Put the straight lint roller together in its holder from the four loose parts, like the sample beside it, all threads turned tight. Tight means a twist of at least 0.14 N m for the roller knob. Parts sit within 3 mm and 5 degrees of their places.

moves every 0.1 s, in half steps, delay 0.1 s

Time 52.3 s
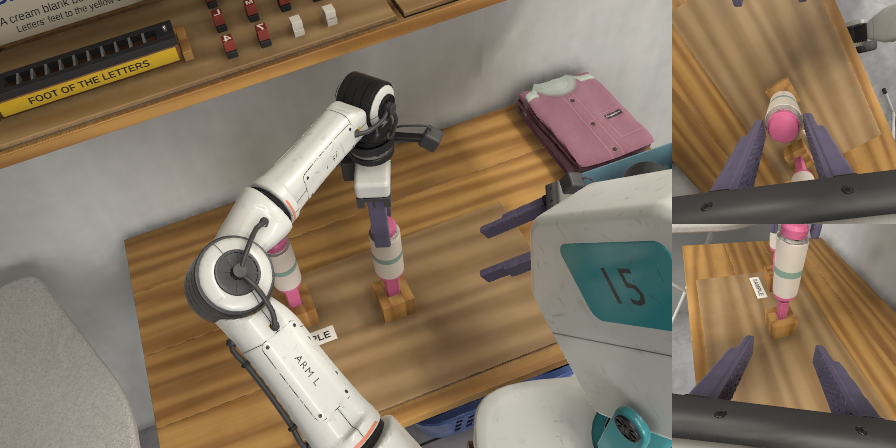C550 R524728415421560512514500599076e622736370 L485711419500600499504499400049e445647356

L500500500500396500500
L500500500500394500500e498502501
L500498500500394500500
L498502501500394500500e494506502
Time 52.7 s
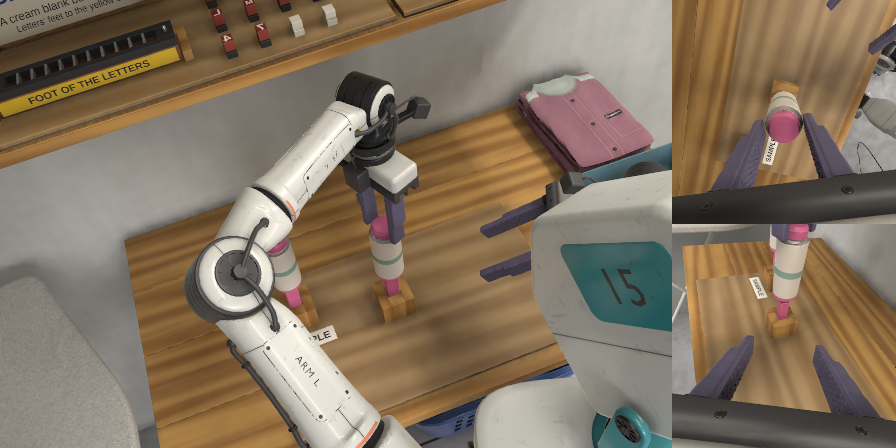C550 R524728415421560512514500599076e622736371 L485711419500600499574499432049e445646356

L500500500500394500500
L500502500500394500500e498502501
L502498499501394502500e498502501
L500500500500394500500e498504501
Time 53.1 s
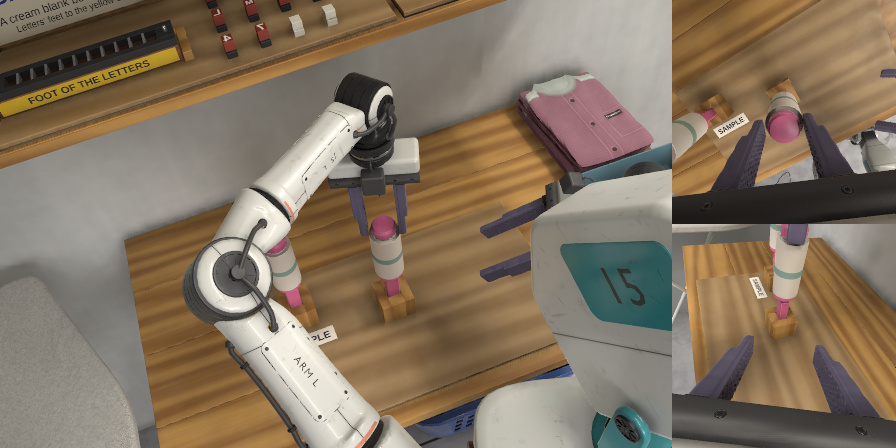C550 R524728415421560512514500599076e622736370 L485711419501600500600499505049e445646355

L500500500500394500500e500500500
L500500500500394500500e502496499
L500500500500396500500e500500500
L500500500500396500500e500500500
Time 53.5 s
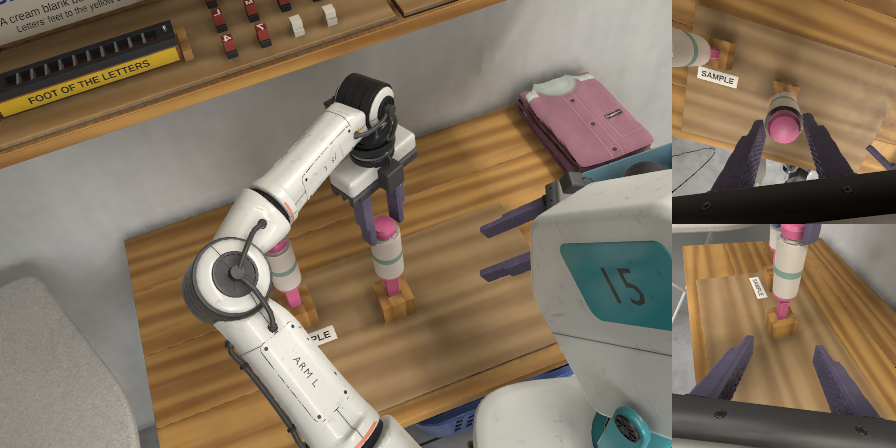C550 R524728415421560512514500599076e622736370 L485711419500600500567499575049e445646355

L500500500500394500500e499504502
L500500500500394500500
L498500501500394500500e504496499
L500498500500402500482e501500502
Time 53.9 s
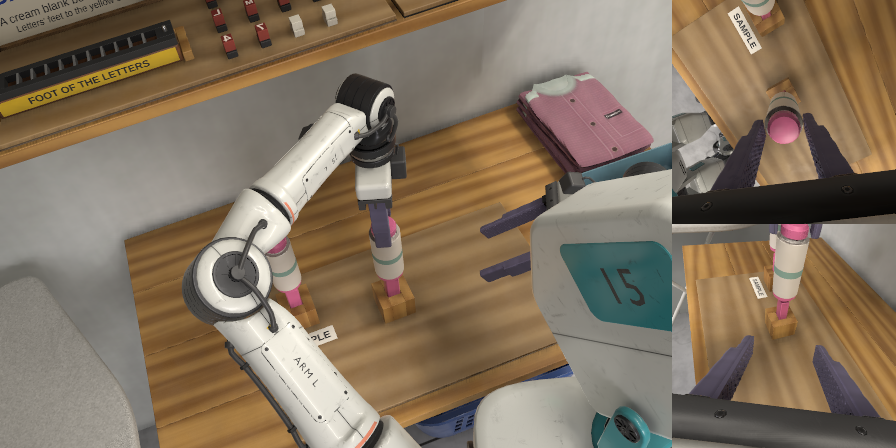C550 R524728415421560512514500599076e622736370 L485711419500600501494499600049e445646355

L500500500500438500500
hold
hold
L500500500500508500500
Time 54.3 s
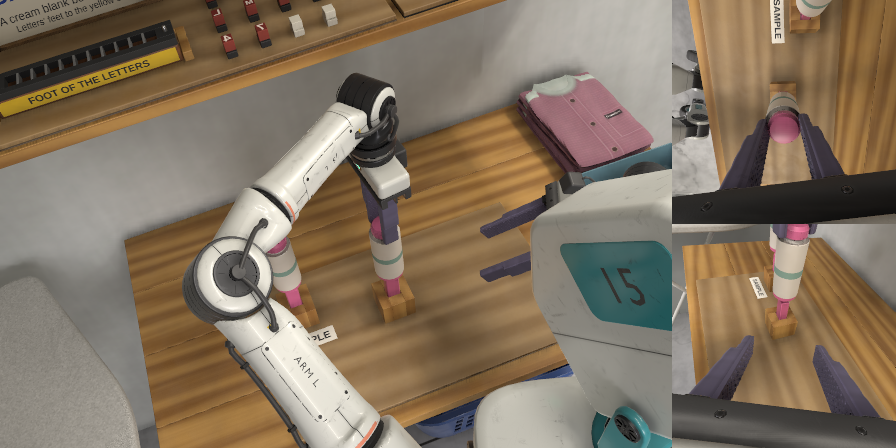C550 R524728415421560512514500599076e622736370 L485711419500600501458499591038e445646355

L500500500500544500500
L500500500500584500500e490520507
L500500500500604500504
L500502500500606500500
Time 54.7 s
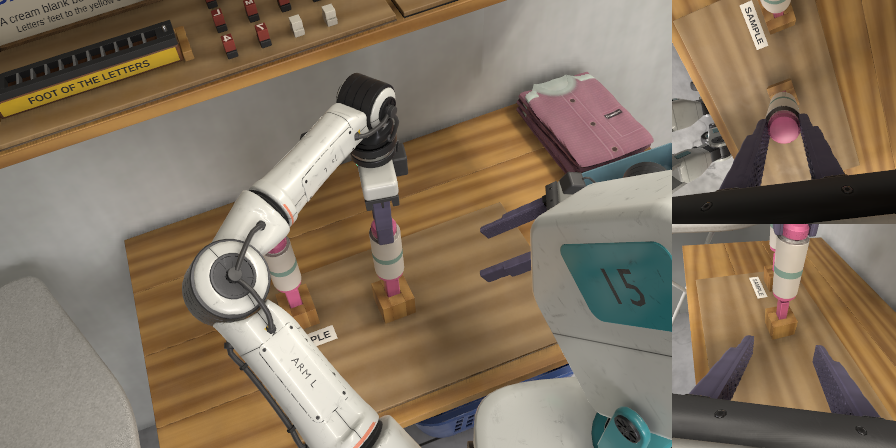C550 R524728415421560512514500599076e622736370 L485711419500600501499499600038e444648356

L500502500500606500500e490518509
L500502500498606501500
L500502500498606501500e493520510
L499502498500604500500
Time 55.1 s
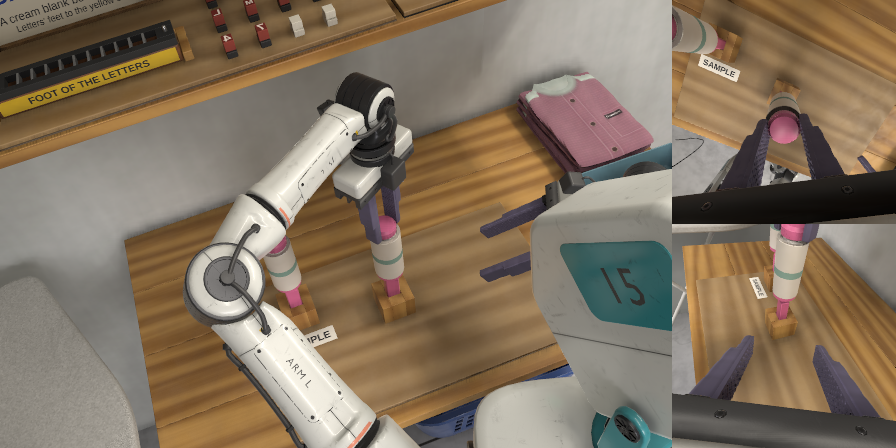C550 R524728415421560512514500599076e622736370 L485711419500600501563499577038e442651357

L499502498500604500500
L500502500500606500500
L500502500498606501500
L500502500498606501500
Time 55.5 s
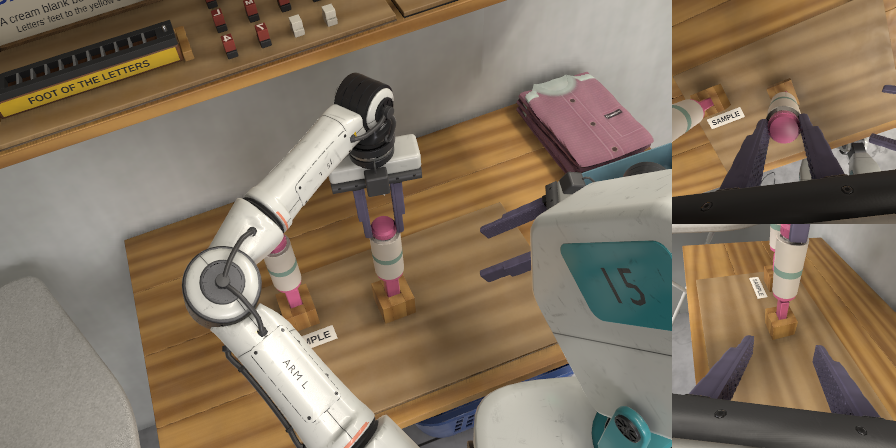C550 R524728415421560512514500599076e622736370 L485711419501600500600499500038e441654359

L500502500500606500500e502498499
L500502500500606500500
L500502500500606500500
L500502500500606500500e501496498
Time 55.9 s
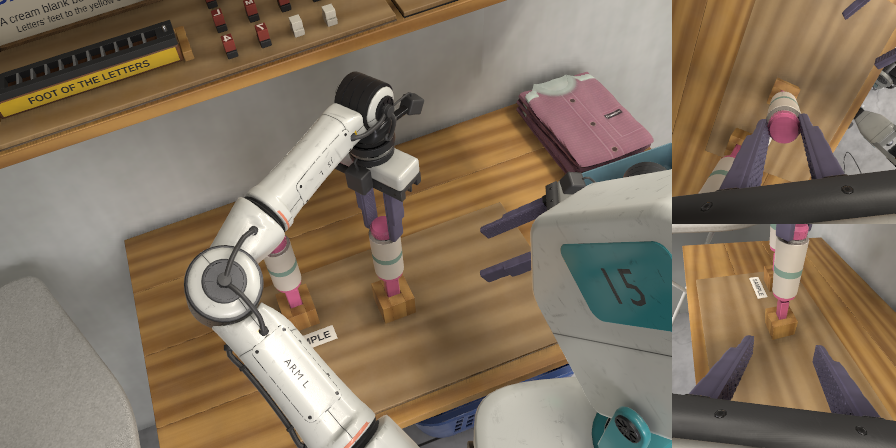C550 R524728415421560512514500599076e622736370 L485711419501600499570499429038e441655359

L498502501500606500500
L500502500500606500500
L500502500500606500500e499500498
L498502501500606500500
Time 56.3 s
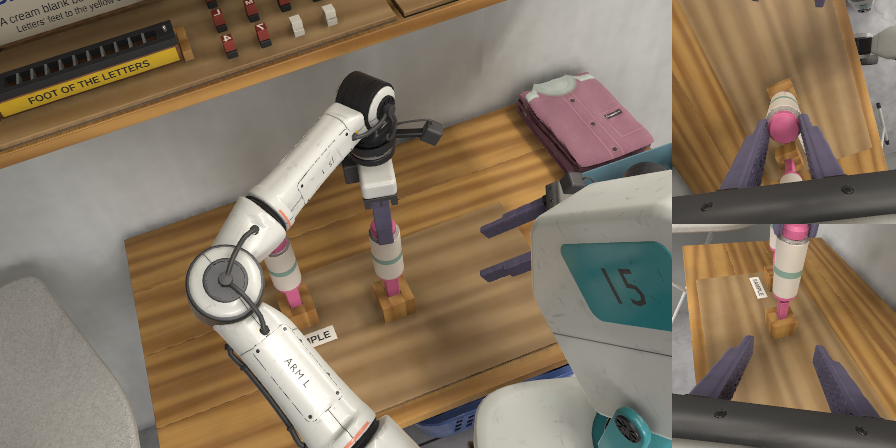C550 R524728415421560512514500599076e622736370 L485711419500600499499499400038e441655359

L500502500500606500500
L498502501500606500500e499496498
L500502500500606500500
L500502500500606500500
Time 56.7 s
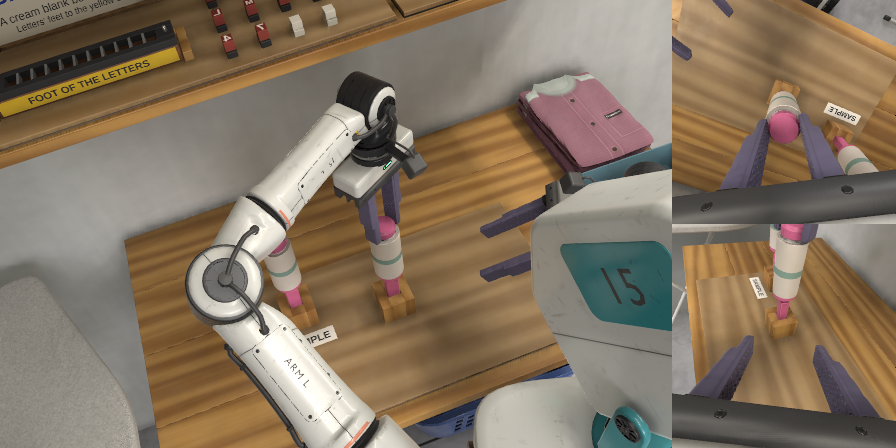C550 R524728415421560512514500599076e622736370 L485711419500600500428499431038e441654359

L500502500500606500500e499500498
L500502500500606500500
L500502500500606500500
L499502502500598500500
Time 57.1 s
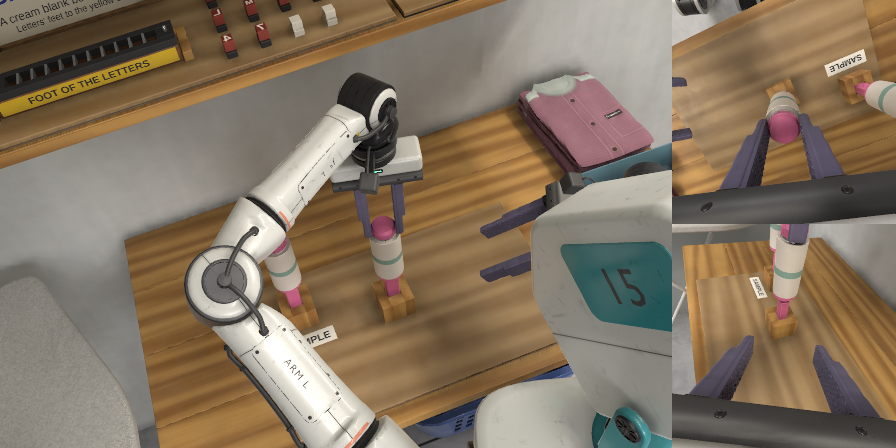C550 R524728415421560512514500599076e622736370 L485711419499600500400499503038e441655359

L501502502500562500500
L500502500
L500502500500504500500
hold
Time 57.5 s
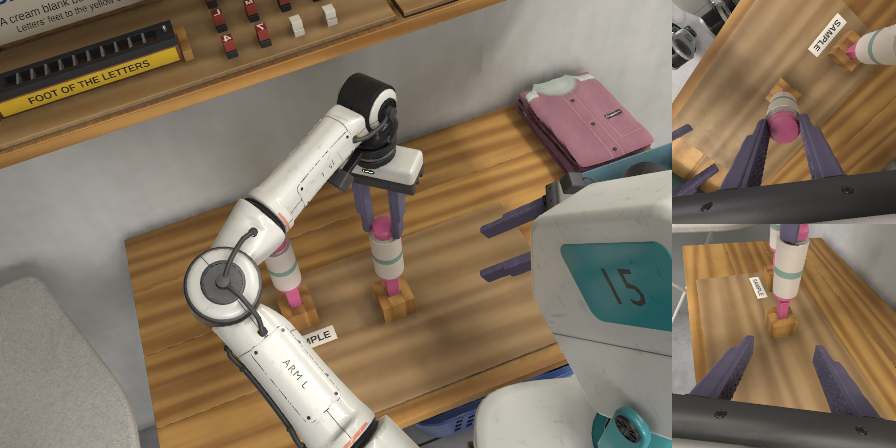C550 R524728415421560512514500599076e622736370 L485711419499600501408499540038e441656359

hold
L500502500500498500510
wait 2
L499502502500490500500
L501500502500454500500e502500501
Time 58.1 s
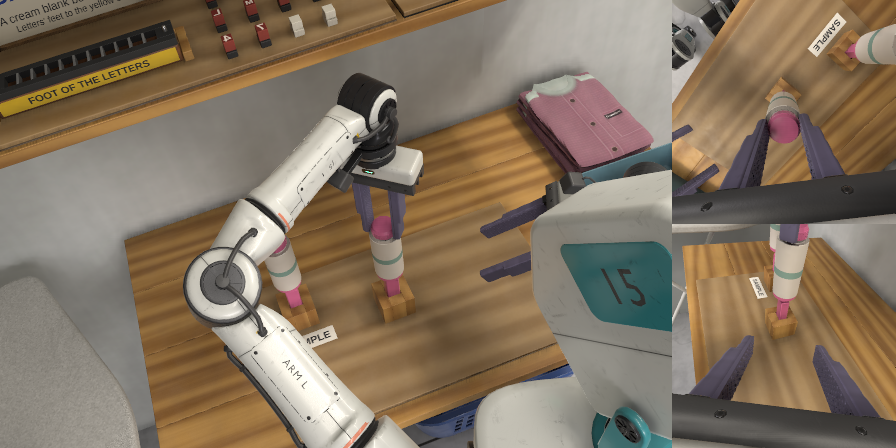C550 R524728415421560512514500599076e622736370 L485711419499600501408499540039e441656359

L500498500500416500500
L500498500499400498500
L500498500499396498500
L500500500500396500500e505488496
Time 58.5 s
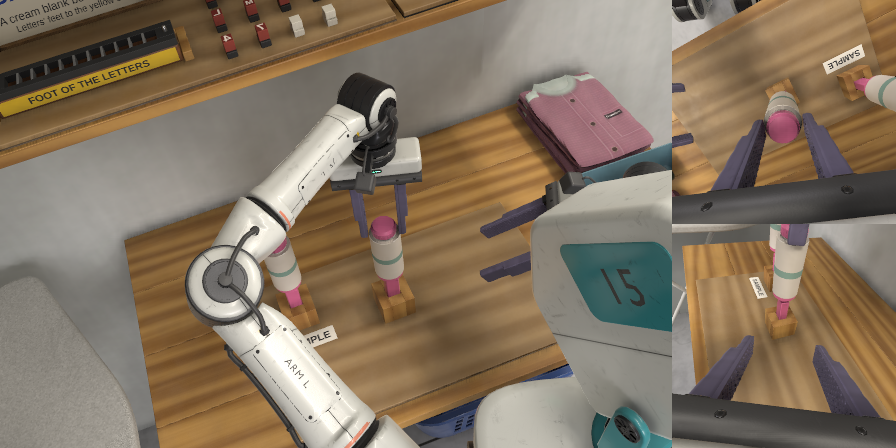C550 R524728415421560512514500599076e622736371 L485711419500600500401500489048e441654359

L502500499500396500500
L500500500500396500500
L500500500500396500500
L500500500500396500500e507486494
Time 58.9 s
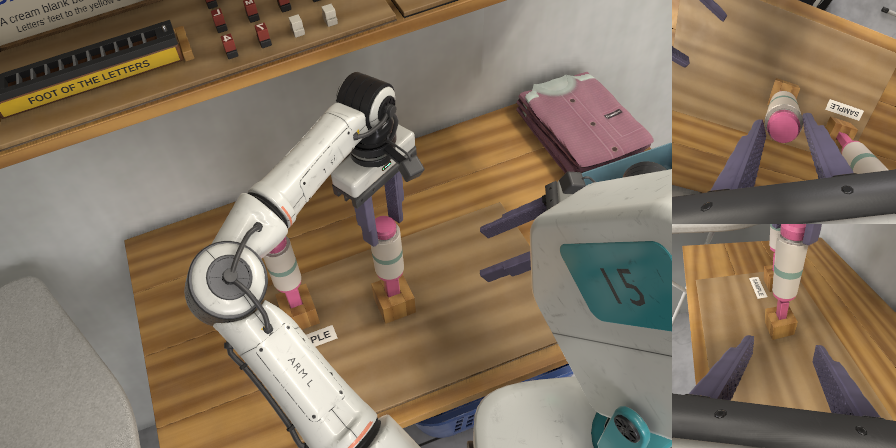C550 R524728415421560512514500599076e622736370 L485711419500600500430500429048e443651357

L502500499500396500500
L500500500500396500500
L500500500500396500500e503494497
L500500500500396500500e498502501
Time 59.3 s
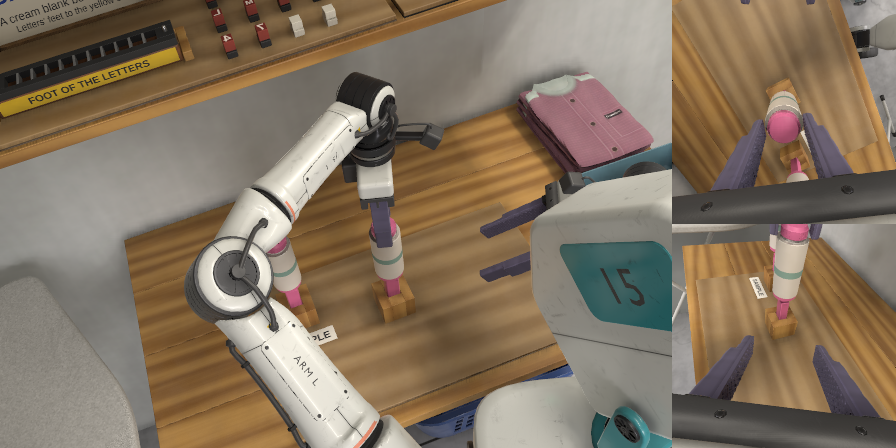C550 R524728415421560512514500599076e622736370 L485711419500600499510499401048e445647356

L500500500500396500500e498500499
L500500500500398500500e498502499
L500500500500398500500
L500500500500396500500e498502499
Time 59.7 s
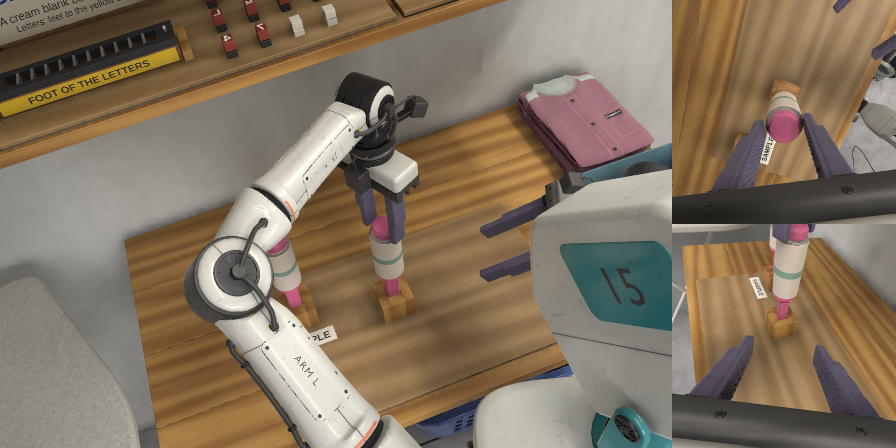C550 R524728415421560512514500599076e622736370 L485711419501600499577499436048e445647356

L500498500501396502500
L498502501500396500500e498502501
L502500501500396500500e496504501
L500502500500396500500e496504501
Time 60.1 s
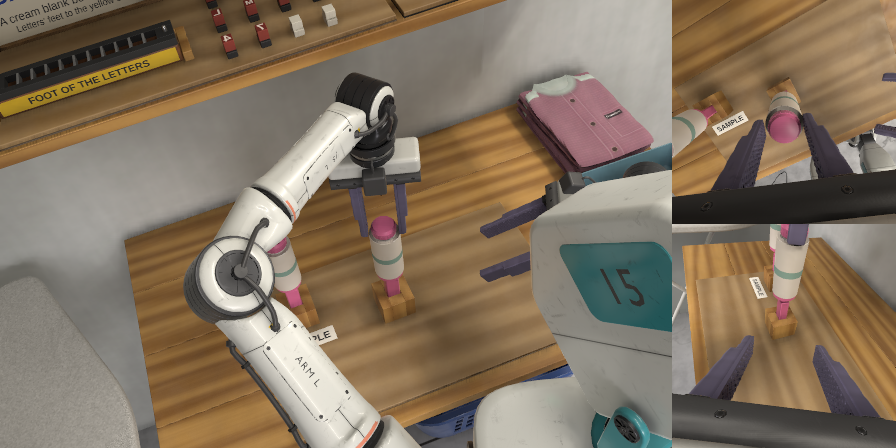C550 R524728415421560512514500599076e622736371 L485711419501600500600499508048e445646355

L500500500500396500500e500500500
L500498500500396500500e501498498
L500498500500396500500e500500500
L500500500500396500500
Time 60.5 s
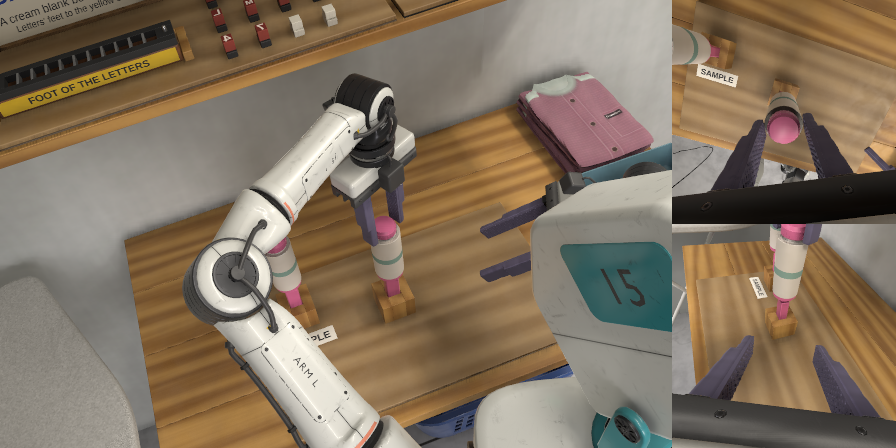C550 R524728415421560512514500599076e622736370 L485711419501600500565499576048e445647355

L500502500500396500500e501500502
L500500500500396500500e501502502
L498500501500404500483
L500500500500440500500
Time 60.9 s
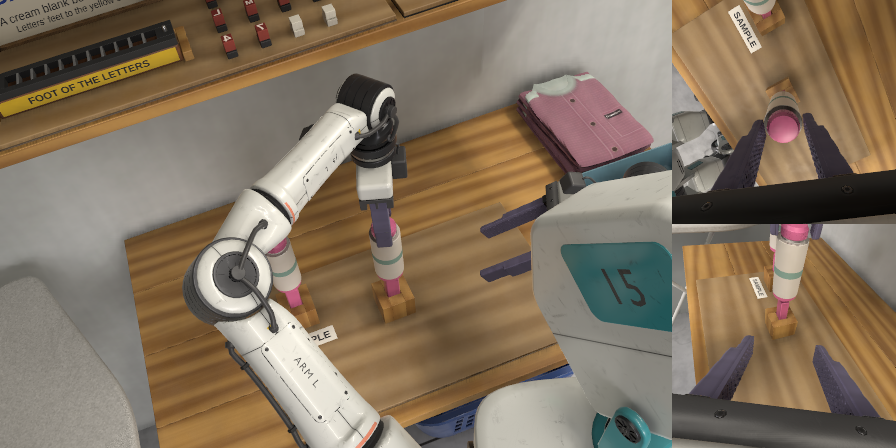C550 R524728415421560512514500599076e622736370 L485711419500600501493499600048e445646355

hold
hold
L500500500500508500500
L500500500500546500500e491512507
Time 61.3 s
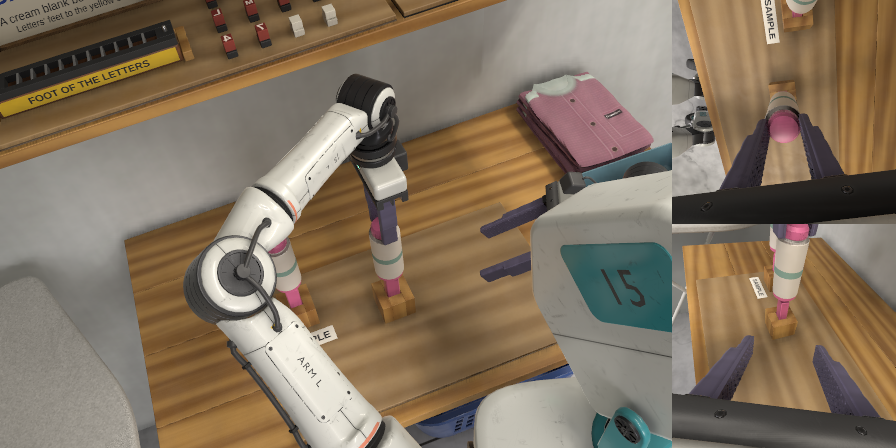C550 R524728415421560512514500599076e622736371 L485711419500600501467499594038e446645354

L500500500500586500500
L500500500500604500500e488522510
L500500500500608500500
L500500500500608500500
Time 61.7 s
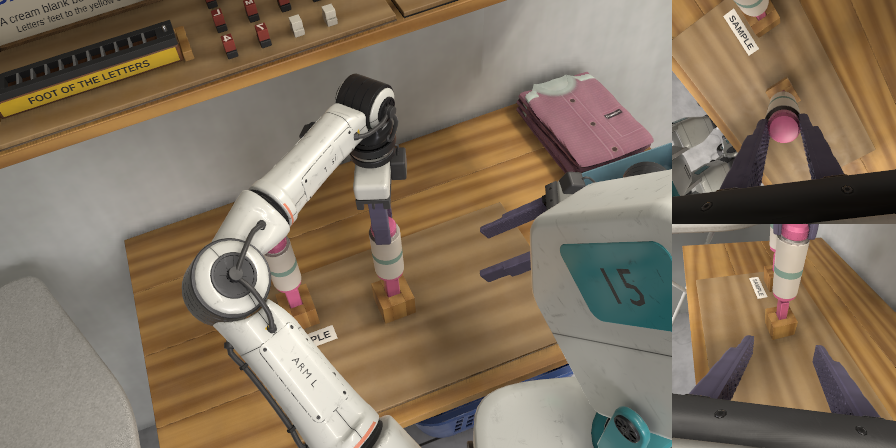C550 R524728415421560512514500599076e622736370 L485711419500600501509499600038e444648356

L500500500500608500500e491520511
L500500500500608500500
L500500500500608500500
L500500500500608500500e494518508
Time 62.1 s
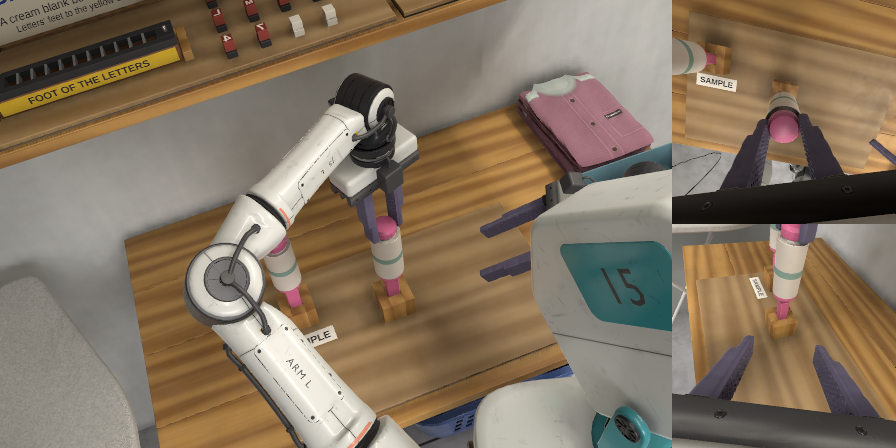C550 R524728415421560512514500599076e622736370 L485711419501600500584499554038e442652358

L500500500500608500500
L500500500500608500500
L500500500500608500500
L500500500500608500500
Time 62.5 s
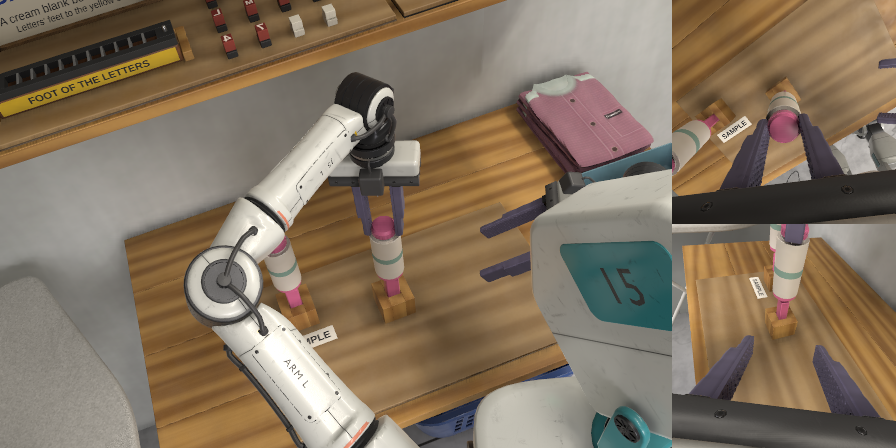C550 R524728415421560512514500599076e622736370 L485711419501600500597499476038e441655359

L500500500500608500500e503492497
L500500500500610500500
L500500500500610500500
L500500500500608500500e499498498
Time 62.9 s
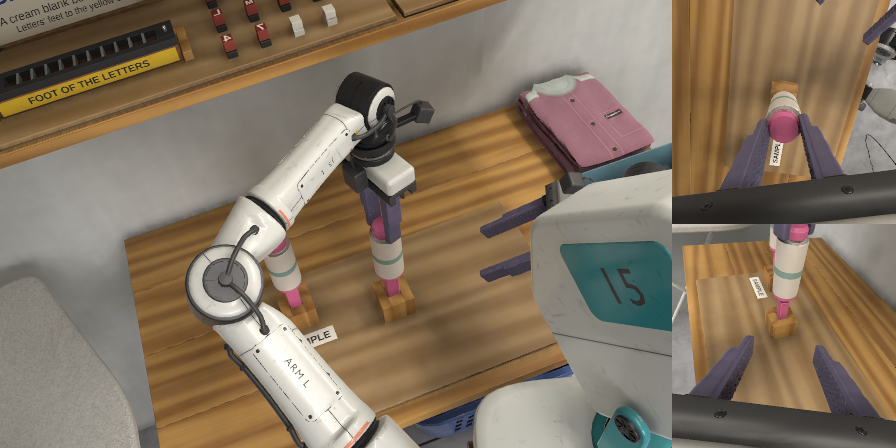C550 R524728415421560512514500599076e622736370 L485711419500600499550499413038e441655359

L500500500500608500500
L500500500500608500500
L500500500500608500500e499498498
L500500500500608500500
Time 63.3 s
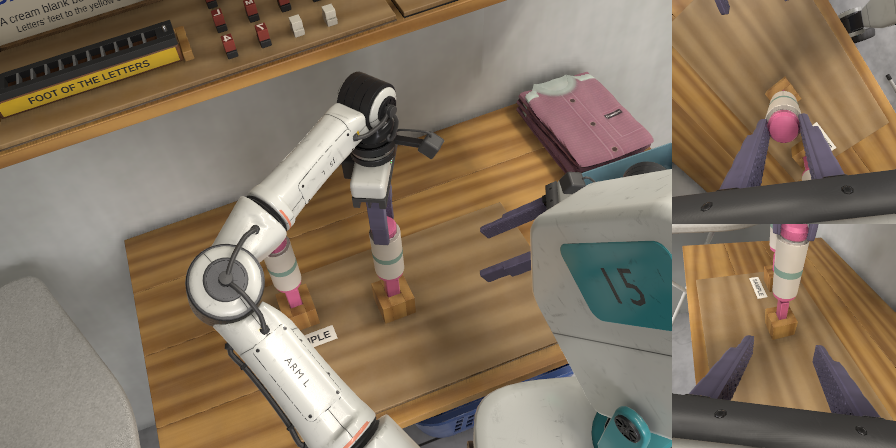C550 R524728415421560512514500599076e622736370 L485711419499600499471499404038e441655360

L500502500500608500500
L500502500499600498500e501498498
L500502500500588500500
L498500501500576500500
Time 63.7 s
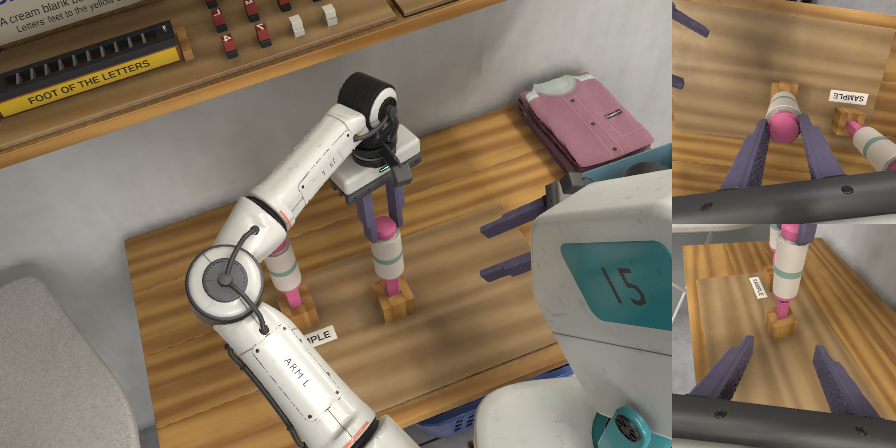C550 R524728415421560512514500599076e622736370 L485711419500600500412500452037e441655359

L498500501500564500500
L500500500500540500500
L502500499500518500500
hold
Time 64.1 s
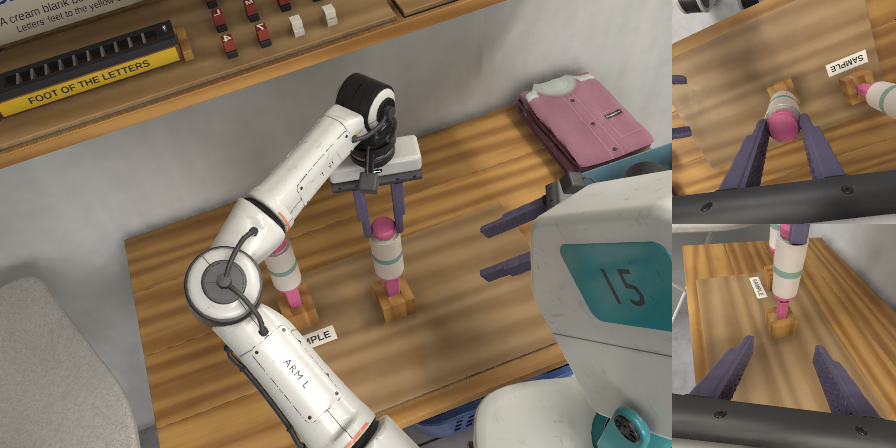C550 R524728415421560512514500599076e622736371 L485711419500600500400500493039e441655359

L500500500
L500500500500502500527
hold
hold
hold
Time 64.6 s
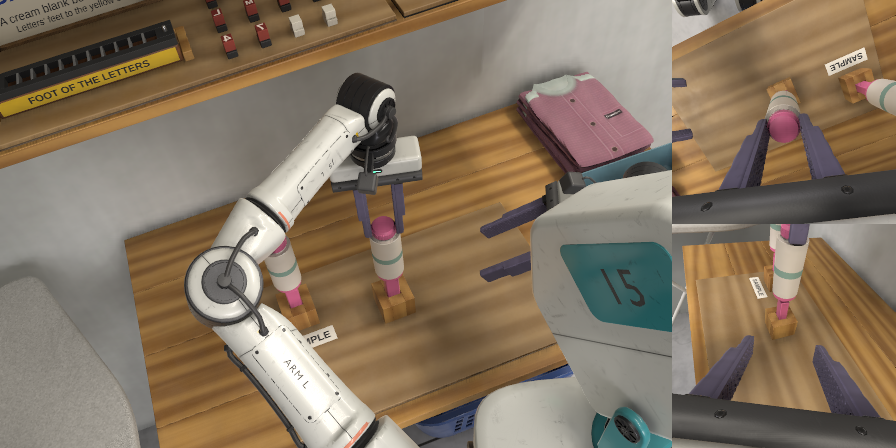C550 R524728415421560512514500599076e622736371 L485711419500600500400500494039e441655359

hold
hold
L499500498
L500498485508500498500
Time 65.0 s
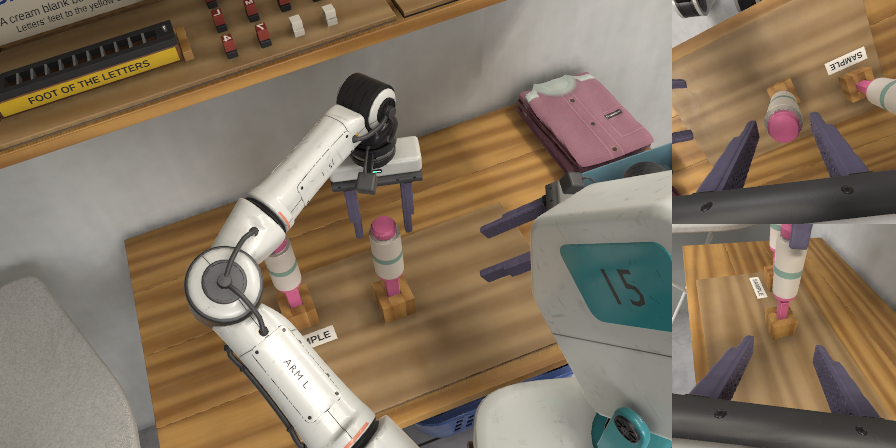C550 R524728415421560512514500599076e622736371 L485711419500600500400500496066e441655359

L501496473519498493500
L500490465526498490500e438516443
L501486466530500489500
L503484472532500489500
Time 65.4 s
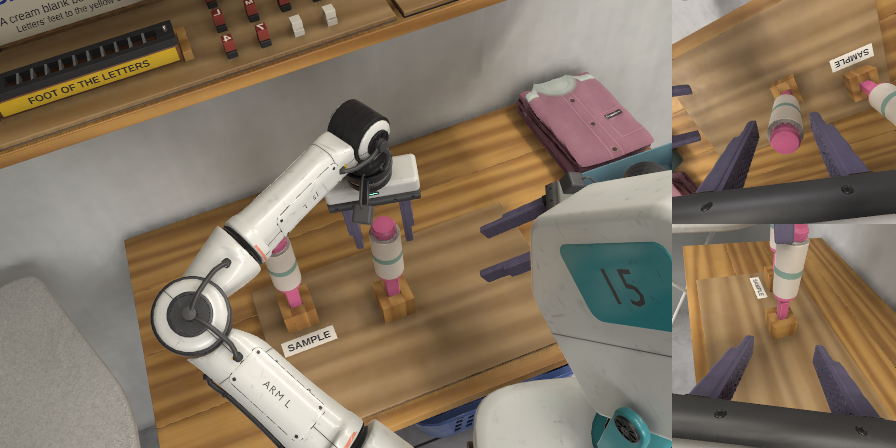C550 R524728415421560511514500599076e622736370 L485710413505599515400506495066e433657351

L504484478532500489500
L503482482532500489500
L504482484532500489500
L504480486532500489500
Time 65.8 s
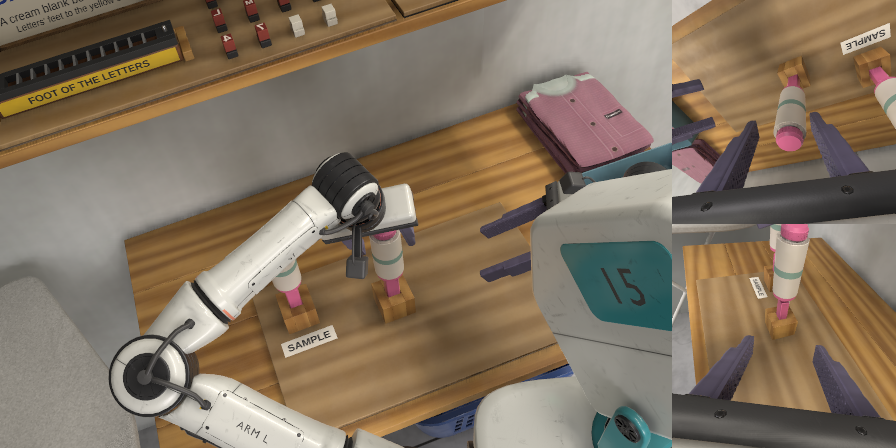C550 R524728415421560511514500599076e622736370 L486706409513591540401515498066e422662338

L504478486532500489500
L504478486532500489500
L506478484530500489500
L504482486524502491500
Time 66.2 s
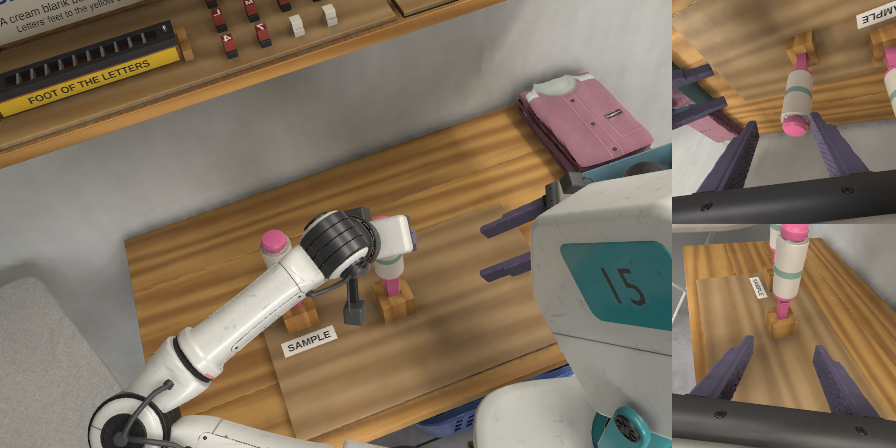C550 R524728415421560511514500599076e622736370 L487702405520577561403523502066e415672327

L504486491517502493500
hold
L501498498502500499500
L500500500
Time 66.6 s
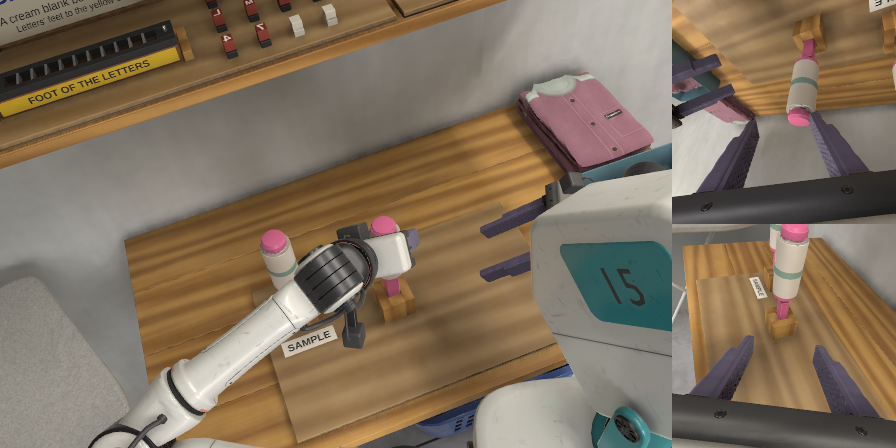C550 R524728415421560512514500599076e622736370 L488699404523569568404527506066e412678321

hold
hold
hold
hold
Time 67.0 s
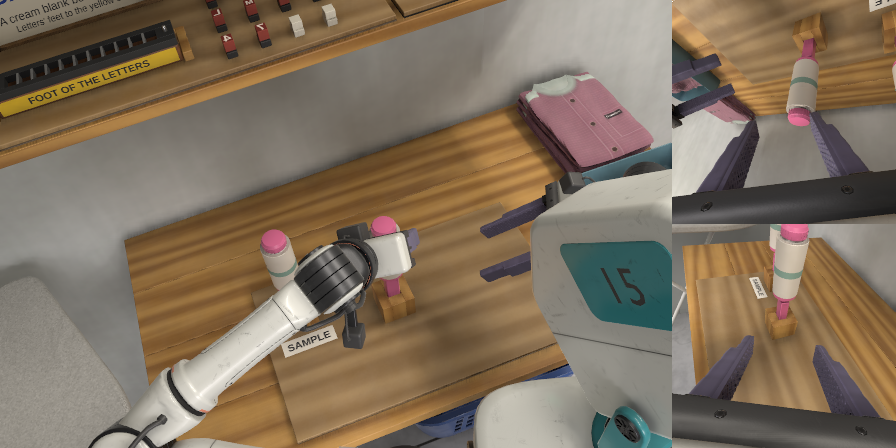C550 R524728415421560512514500599076e622736370 L488699404523569568404527506066e412678320

hold
hold
hold
hold
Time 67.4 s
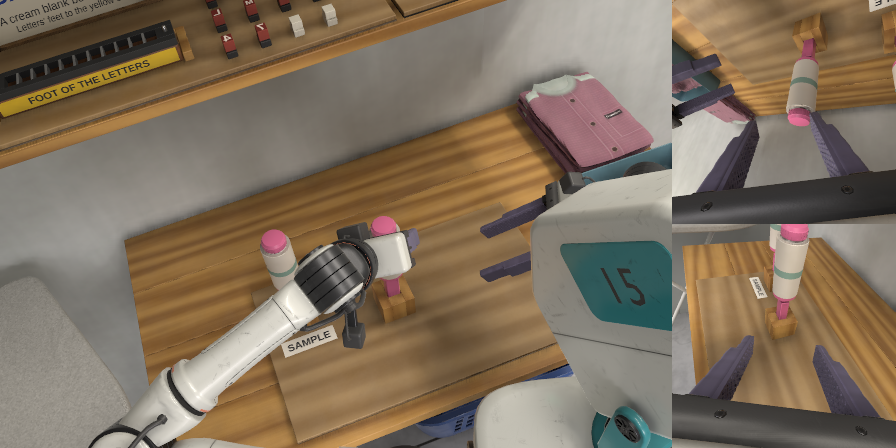C550 R524728415421560512514500599076e622736370 L488699404523569568404527506066e412678321

hold
